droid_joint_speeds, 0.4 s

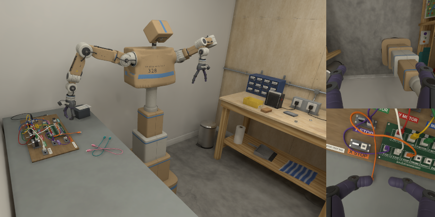R joints 2 111 -97 94 7 6 -105, 7 -710 126, 3 -19 -98, -97 -25 2, 25, tips 0 -21 130, 0 20 130. L joints 130 40 -105 123 -83 32 -99, 313 262 379, 0 0 -100, 0 -100 0, 126, tips 0 75 146, 0 -74 147. Torso joints 717. Base. Camera 1482 -1009 814, -73 57 -38, 59 80 6

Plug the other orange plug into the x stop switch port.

[-0.04, -0.46, 0.28, -0.45, -0.35, 0.51, 0.06, 0.80, 0.000, 0.000, 0.000, 0.000, 0.000, 0.000, 0.00, 0.00, 0.00, 0.00, 0.00, 0.00, 0.00, 0.00, 0.000, 0.000, 0.000, 0.000, 0.000, 0.000, 0.000, 0.000, 0.000, 0.000]
